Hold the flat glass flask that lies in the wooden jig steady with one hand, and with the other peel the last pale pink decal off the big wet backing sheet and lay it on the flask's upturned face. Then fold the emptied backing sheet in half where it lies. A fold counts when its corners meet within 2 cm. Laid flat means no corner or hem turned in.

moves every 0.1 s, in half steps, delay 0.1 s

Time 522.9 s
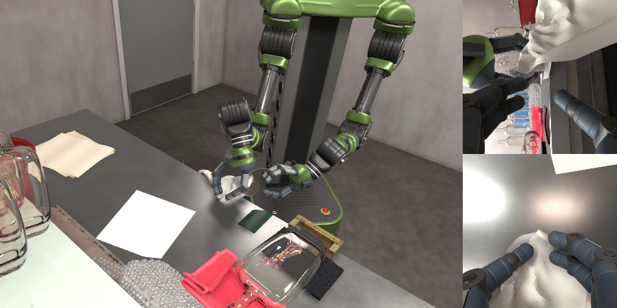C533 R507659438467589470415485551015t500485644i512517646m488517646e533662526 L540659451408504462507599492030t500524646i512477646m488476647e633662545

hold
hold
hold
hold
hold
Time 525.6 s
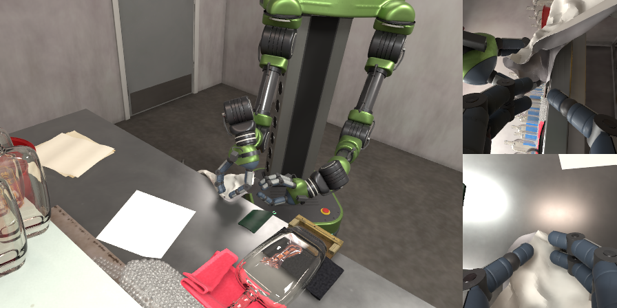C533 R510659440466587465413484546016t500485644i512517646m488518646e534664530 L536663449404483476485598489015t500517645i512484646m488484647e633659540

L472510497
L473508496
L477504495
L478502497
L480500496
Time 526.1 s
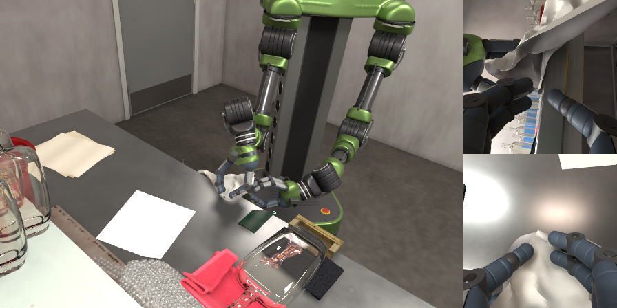C533 R510659440466587465413484546016t500485644i512517646m488518646e534664530 L531665447404483476485598489015t500517645i512484646m488484647e630656538

L478498497
L480498496
L480500496
L480500496
L480498496
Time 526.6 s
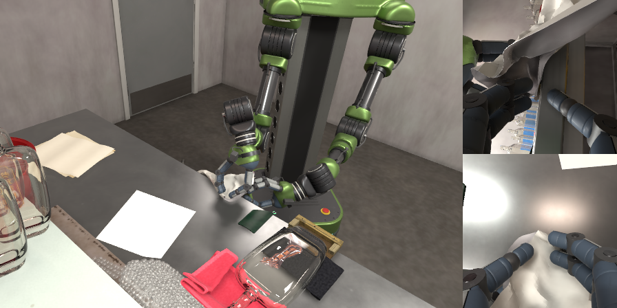C533 R510659440466587465413484546016t500485644i512517646m488518646e534664530 L526665446404483476485598489015t500517645i512484646m488484647e627653536

L485500499
hold
hold
hold
L501496502t500496500i500504500m500504500
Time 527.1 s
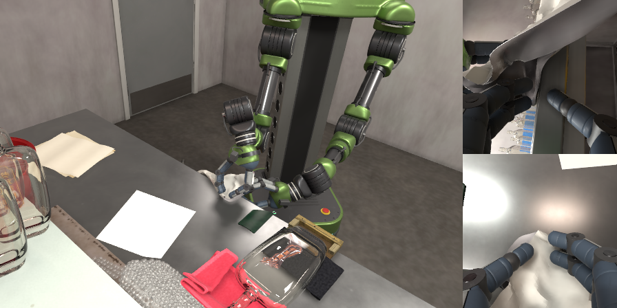C533 R510659440466587465413484546016t500485644i512517646m488518646e534664530 L523665446405483476485598489015t500517645i512484646m488484647e625651534

L500494500t500495500m500505500
L500492500t500495500i500505500m500505500
L498492501t500495500i500505500m500505500
Lt500495500i500505500m500505500
Lt500495500i500505500m500505500
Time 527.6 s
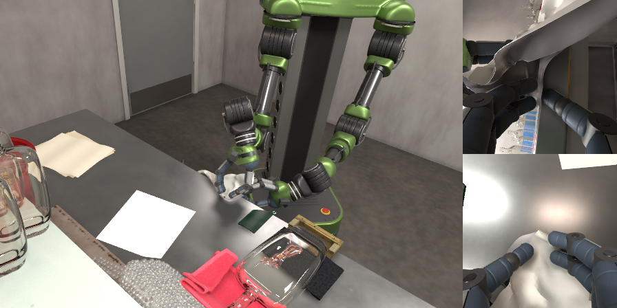C533 R510659440466587465413484546016t500485644i512517646m488518646e534664530 L523664446404483476485598489004t500511646i512490647m488490647e625651534

L501496502t500495500i500505500m500505500
Lt500495500i500505500m500506500
Lt500494500i500505500m500506500
Li500506499m500507499
Lt500492497i500506498m500507497
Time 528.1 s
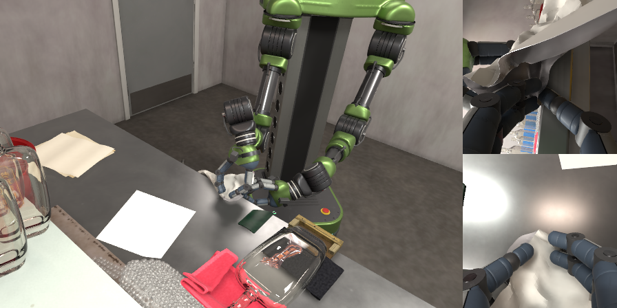C533 R510659440466587465413484546016t500485644i512517646m488518646e534664530 L523664446405483476485598489000t500507647i512493648m488494648e625651534

Lt500483491i500513494m500514493
Lt500476486i500519490m500520490
Lt500475485i500521489m500521489
Li500520490
hold
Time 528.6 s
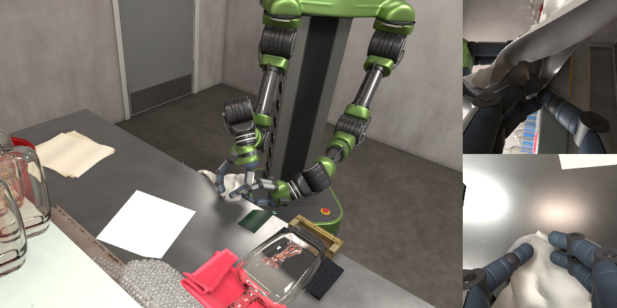C533 R510659440466587465413484546016t500485644i512517646m488518646e534664530 L523664446404483476485598489000t500505647i512495647m488497647e625651534

hold
hold
hold
hold
hold
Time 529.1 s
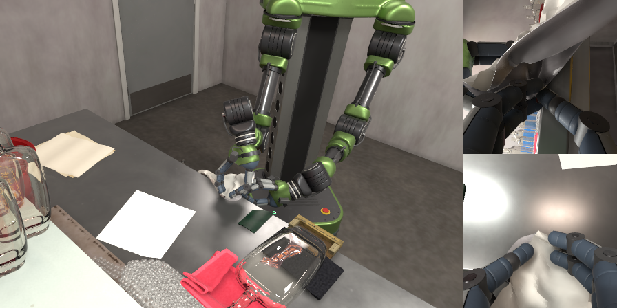C533 R510659440466587465413484546016t500485644i512517646m488518646e534664530 L523664446404483476485598489000t500505647i512495647m488497647e625651534

hold
hold
hold
hold
hold
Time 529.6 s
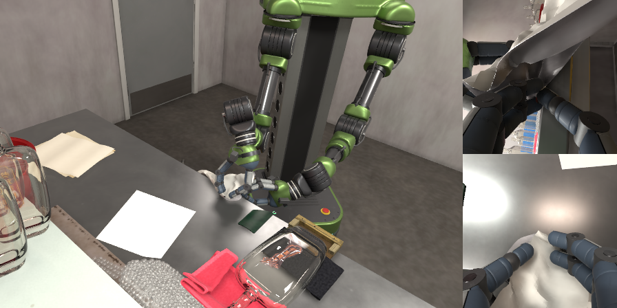C533 R510659440466587465413484546016t500485644i512517646m488518646e534664530 L523664446404483476485598489000t500505647i512495647m488497647e625651534

hold
hold
hold
hold
hold
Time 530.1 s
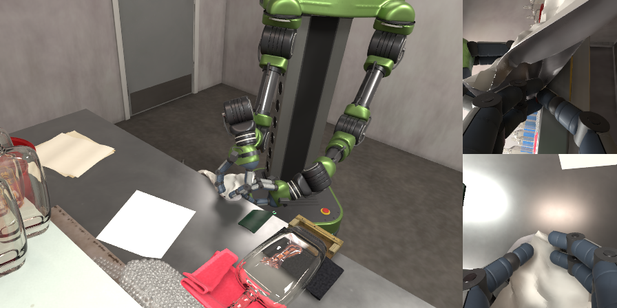C533 R510659440466587465413484546016t500485644i512517646m488518646e534664530 L523664446404483476485598489000t500505647i512495647m488497647e625651534

hold
hold
hold
hold
hold
hold
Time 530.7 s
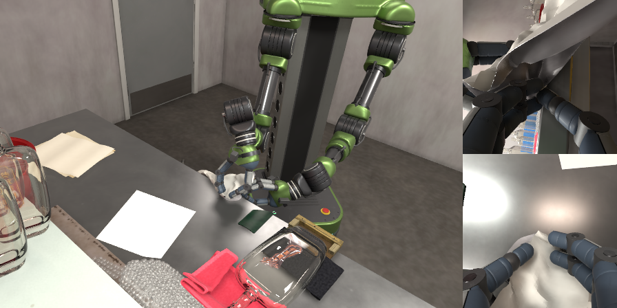C533 R510659440466587465413484546016t500485644i512517646m488518646e534664530 L523664446404483476485598489000t500505647i512495647m488497647e625651534

hold
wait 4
L507500502t500475485i500520490m500520490
L511502503t500474484m500520489
L514502504
hold
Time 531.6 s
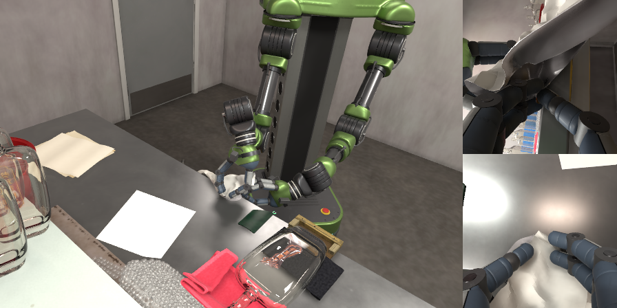C533 R510659440466587465413484546016t500485644i512518646m488518646e534664530 L523664446405483476485598489000t500505647i512495647m488497647e625651534

L505500503i500520489
hold
hold
hold
hold
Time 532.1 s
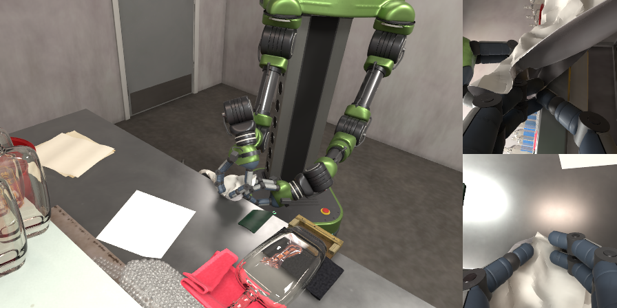C533 R510659440466587465413485546016t500485644i512518646m488518646e534664530 L524664446405483476485598489000t500505646i512496647m488497647e626652535

hold
hold
hold
hold
R499498503497500499500
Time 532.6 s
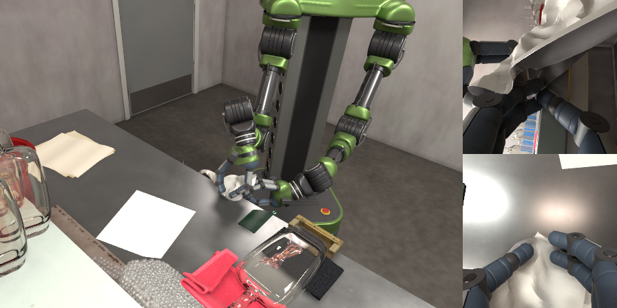C533 R510659440466587465413485546016t500485644i512518646m488518646e534664530 L524664446405483476485598489000t500505646i512496647m488497647e626652535

R492482502493500498500t500496501i500501500m500501501
R487466504487500498500t500493501i500504500m500504501
R479450507480500498500t500493500i500505500m500506500
R470434518474498498500t500495500m500506500
R457424531466496499500t500497500
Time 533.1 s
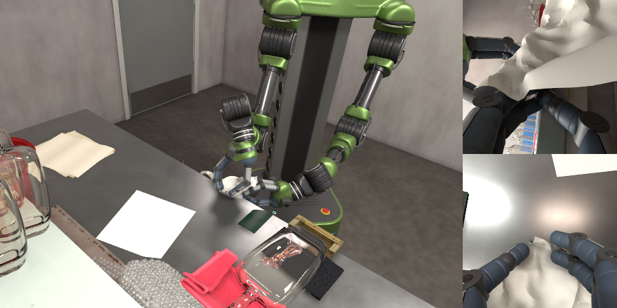C533 R508655441467586461413488547024t500479645i512520646m488520646e533664530 L524664446404483476485598489000t500505646i512496647m488498647e626652535

R443422546460494500500m500502500
R433428560459492503500
R423446580460488507500
R417464599463484510500
R410480611466480511500
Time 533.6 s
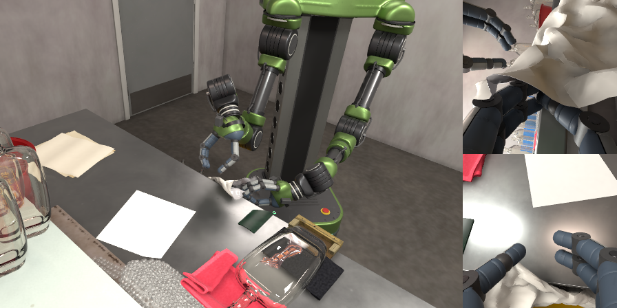C533 R497641449469573439410499544030t500476645i512523647m488523646e527667538 L524664446404483476485598489000t500505646i512496647m488498647e626652535

R413488613468480512500
R423492599472482511500
R439494579478486509500
R462496550
R481498527493496504500
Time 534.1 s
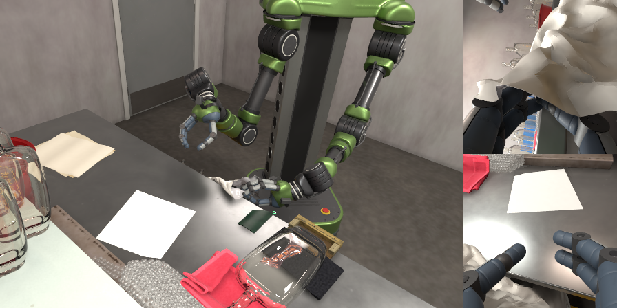C533 R481638469473555421405501532030t500476645i512523647m488523646e523671555 L524664446404483476485598489000t500505646i512496647m488498647e626652535

R495498510
hold
hold
hold
hold
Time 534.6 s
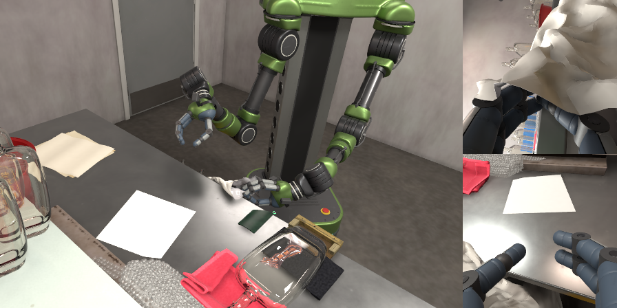C533 R478638472474552419405500531030t500476645i512523647m488523646e523672557 L524664446404483476485598489000t500505646i512496647m488498647e626652535

hold
hold
hold
hold
hold
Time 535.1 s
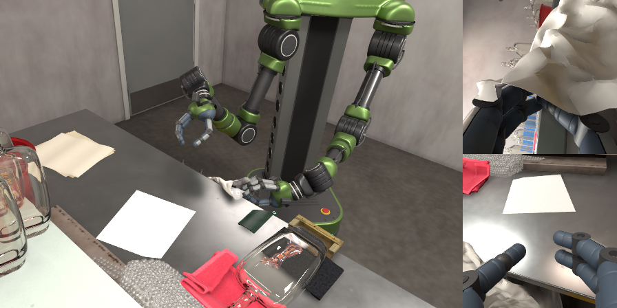C533 R478638472474552419405500531030t500476645i512523647m488523646e523672557 L524664446404483476485598489000t500505646i512496647m488498647e626652535

L514492517489494493500
L528486529479488488500
L539480542469482483500
L545474546465480482500
L545474548462480481500
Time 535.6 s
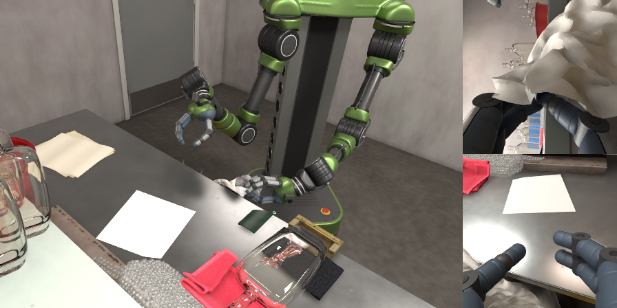C533 R478638472474552419405500531030t500476645i512523647m488523646e523672557 L527663449405486473491598480000t500505646i512496647m488498647e628658541

L545474546462480481500
L543474547462480481500
L540472546463478483500
L539468542463478483500
L534462539463478483500
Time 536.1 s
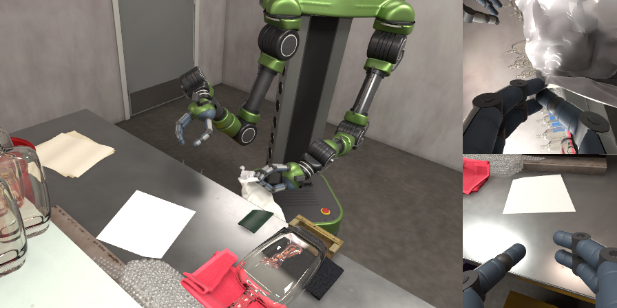C533 R478638472474552419405500531030t500476645i512523647m488523646e523672557 L536658458408491462509589456000t500504646i512496647m488498647e635668555

L531452536467480481500
L528442535470482480500
L523432532477484480500
L519424527479484482500
L514420523479484482500
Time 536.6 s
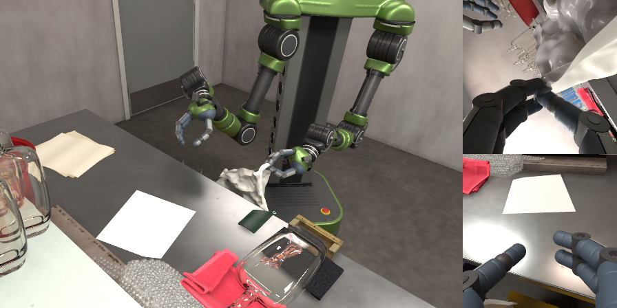C533 R478638472474552419405500531030t500476645i512523647m488523646e523672557 L542649465412494452528575440000t500504646i512496647m488498647e638672564

L511418520479484482500
L509416520479484482500
L509416520482484483500
L509416520482486483500
L508416518482486483500
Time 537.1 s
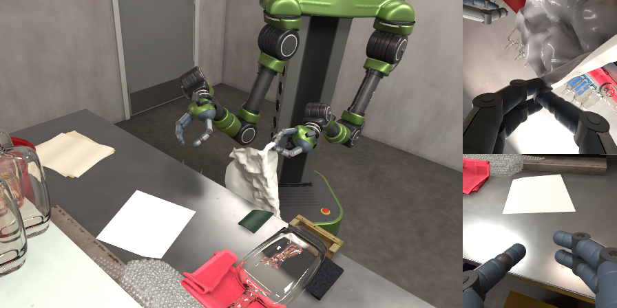C533 R478638472474552419405500531030t500476645i512523647m488523646e523672557 L545633469418498443543562434000t500504646i512496647m488498647e634670564

L508416518479486482500
L508414518479484482500
L509416520479484482500
L509416520481484481500
L508418518481486481500
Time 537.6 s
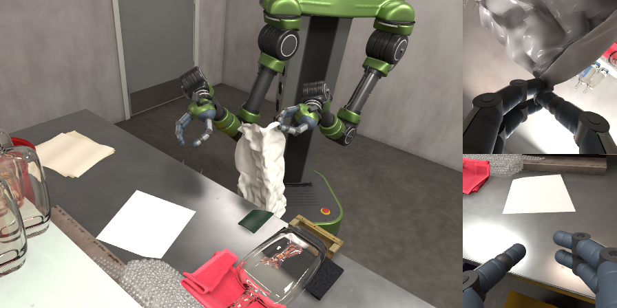C533 R478638472474552419405500531030t500476645i512523647m488523646e523672557 L546617472424500436557546432000t500504646i512496647m488498647e626667562

L508418518482486483500
L508422518482486483500
L507430516482486485500
L506450513
hold
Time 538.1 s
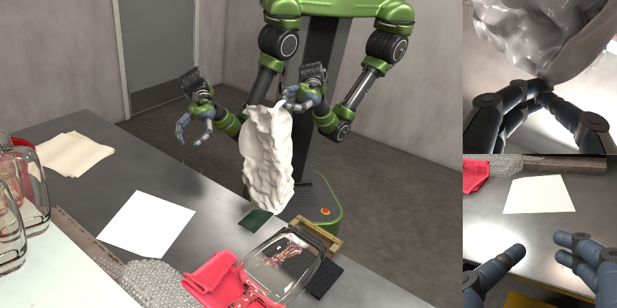C533 R478638472474552419405500531030t500476645i512523647m488523646e523672557 L548601475430501428569529434000t500504646i512496647m488498647e618662559

hold
hold
hold
hold
hold
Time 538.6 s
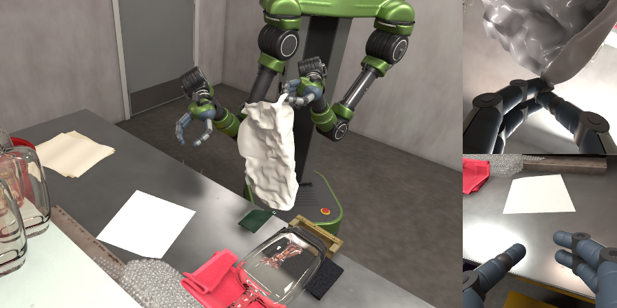C533 R478638472474552419405500531030t500476645i512523647m488523646e523672557 L548598476432500427571526434000t500504646i512496647m488498647e616661559

hold
hold
hold
hold
hold
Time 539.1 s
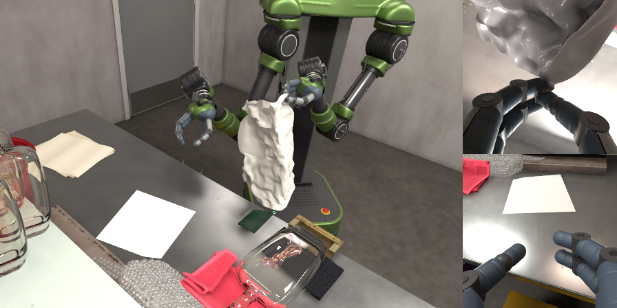C533 R478638472474552419405500531030t500476645i512523647m488523646e523672557 L548598476432500427571526434000t500504646i512496647m488498647e616661559

hold
hold
hold
hold
hold
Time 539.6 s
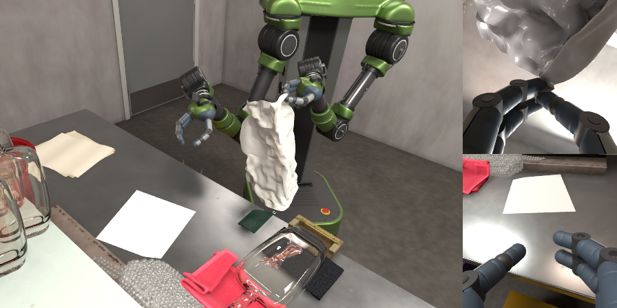C533 R478638472474552419405500531030t500476645i512523647m488523646e523672557 L548598476432500427571526434000t500504646i512496647m488498647e616661559

hold
hold
hold
hold
hold
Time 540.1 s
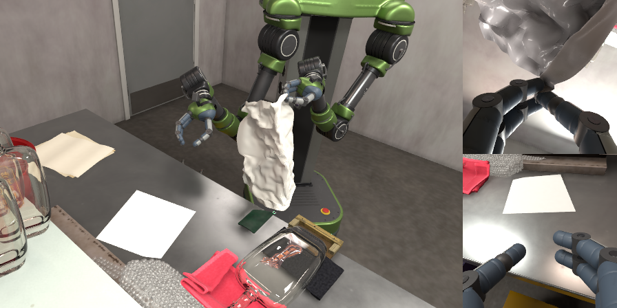C533 R478638472474552419405500531030t500476645i512523647m488523646e523672557 L548598476432500427571526434000t500504646i512496647m488498647e616661559

hold
hold
hold
hold
hold
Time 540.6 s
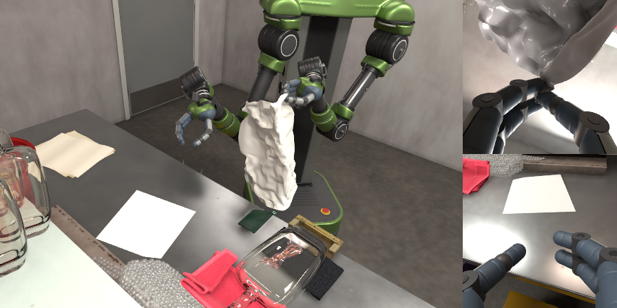C533 R478638472474552419405500531030t500476645i512523647m488523646e523672557 L548598476432500427571526434000t500504646i512496647m488498647e616661559

hold
hold
hold
hold
R490478514494496502500 L501470502
R476456529489494504500 L501444502497502499500
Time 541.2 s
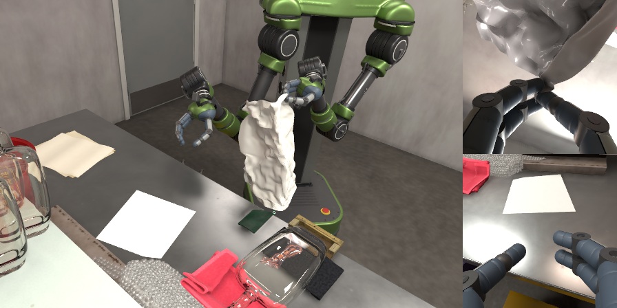C533 R478638472474552419405500531030t500476645i512523647m488523646e523672557 L548598476432500427571526434000t500504646i512496647m488498647e616661559

R461432542482490504500 L501416502
R454420551478488505500 L501408504497502497500
R452412553477486506500 L503402503
R452410553475486506500 L503400503497502497500
R458406552475484506500 L503400501497504499500
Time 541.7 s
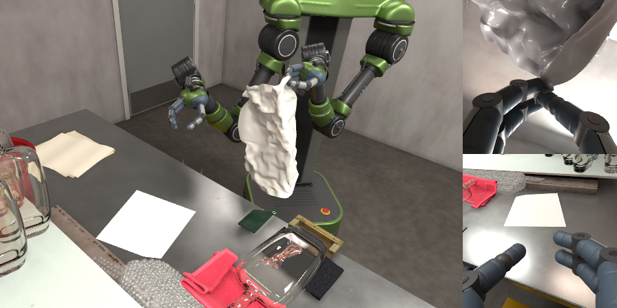C533 R472627478478544413403501525030t500476645i512523647m488523646e514669558 L548586476431500427570525433000t500504646i512496647m488498647e609654554

R467402547475484506500 L503400501497504499500
R480396542476484504500 L503400501497504499500
R491392537476484504500 L503400503
R502388533475484502500 L503400503497502499500
R507388529475482502500 L500402500497502499500
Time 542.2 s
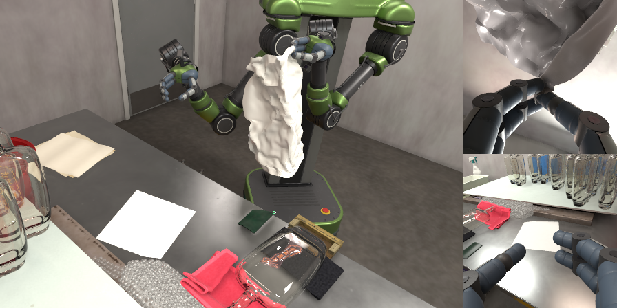C533 R465606488487526404401501513030t500476645i512523647m488523646e500662560 L548564476429500429569523431000t500504646i512496647m488498647e599640546

R509388527477482501500 L489406493497504499500
R511388526477482501500 L476416485497506497500
R511388526477482501500 L462438474497508499500
R511390526477482501500 L452460467497510499500
R510402524479484501500 L443478462497510499500
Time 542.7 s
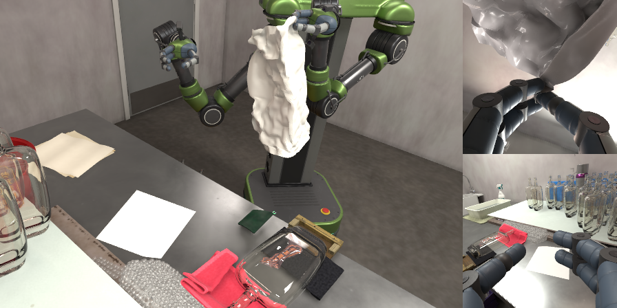C533 R466583493499511401400501501030t500476645i512523647m488523646e488653560 L544546473427500431567521429000t500504646i512496647m488498647e593625539

R509418520482488502500 L441490460497510499500
R507448515 L438496459497510499500
R505472509 L438498459498510501500
L438498459498512501500
L438498457498510501500
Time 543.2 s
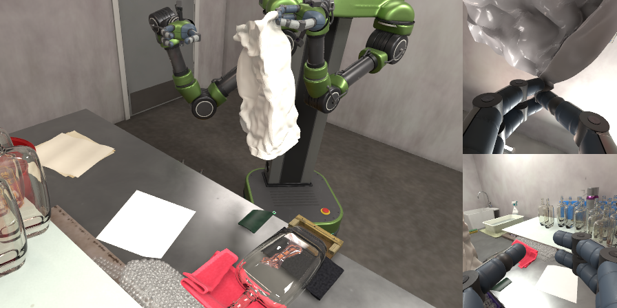C533 R468568496507500400400500493030t500476645i512523647m488523646e481646560 L532544465423500436562519424000t500504646i512496647m488498647e592619536

L438500457497510499500
R503498501 L438498459497510499500
L438498459497510499500
L438498459498510501500
L441498460500510500500
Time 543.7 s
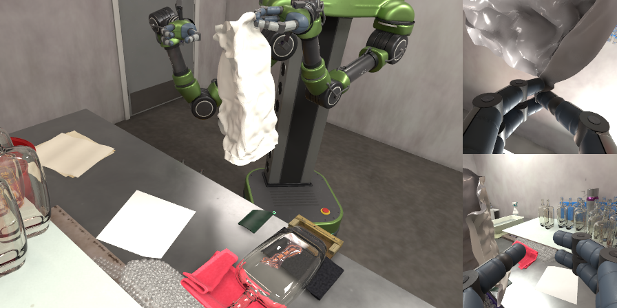C533 R468568496507500400400500493030t500476645i512523647m488523646e481646560 L519544456418500442557518420000t500504646i512496647m488498647e591612533

L447498467500510500500
L463498478
hold
hold
hold
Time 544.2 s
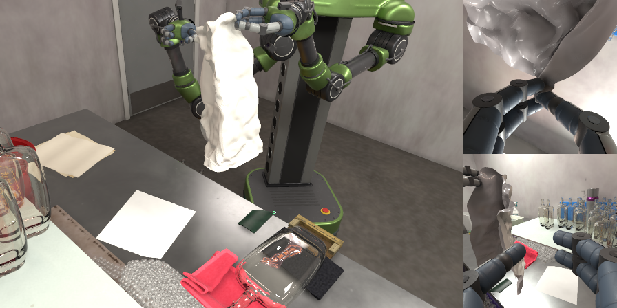C533 R468568496507500400400500493030t500476645i512523647m488523646e481646560 L508544449415500447552518417000t500504646i512496647m488498647e590605531

hold
hold
hold
L503496503
hold
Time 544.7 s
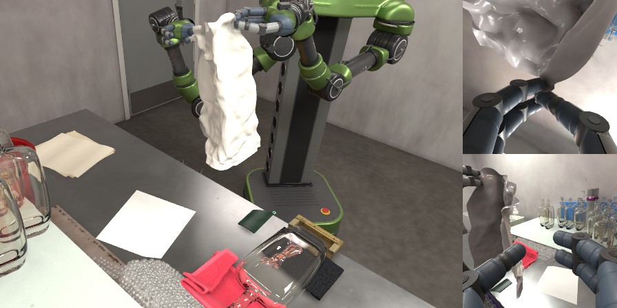C533 R468568496507500400400500493030t500476645i512523647m488523646e481646560 L508544449415500447552518417000t500504646i512496647m488498647e590605531

hold
hold
hold
hold
hold
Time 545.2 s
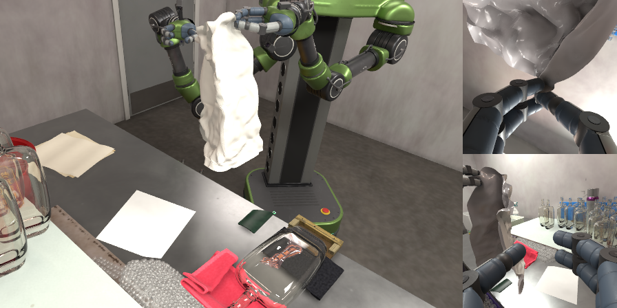C533 R468568496507500400400500493030t500476645i512523647m488523646e481646560 L508544449415500447552518417000t500504646i512496647m488498647e590605531

hold
hold
hold
hold
hold
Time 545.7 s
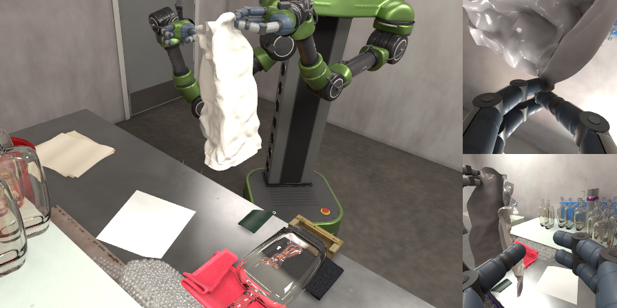C533 R468568496507500400400500493030t500476645i512523647m488523646e481646560 L508544449415500447552518417000t500504646i512496647m488498647e590605531

hold
hold
hold
hold
hold
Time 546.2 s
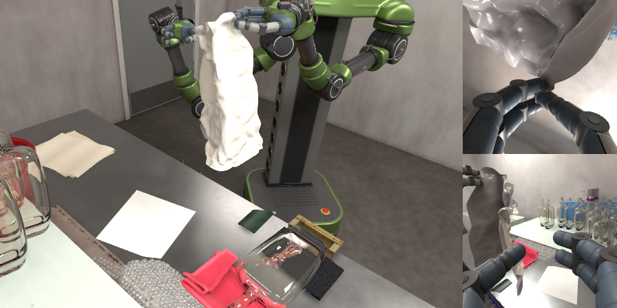C533 R468568496507500400400500493030t500476645i512523647m488523646e481646560 L508544449415500447552518417000t500504646i512496647m488498647e590605531

hold
hold
hold
hold
hold
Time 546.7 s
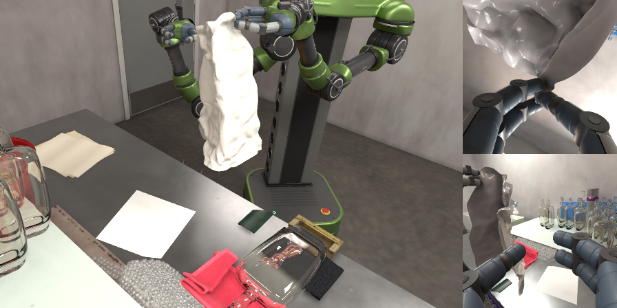C533 R468568496507500400400500493030t500476645i512523647m488523646e481646560 L508544449415500447552518417000t500504646i512496647m488498647e590605531

hold
hold
hold
hold
R518502490496494499500t500494500i500506500m500506500
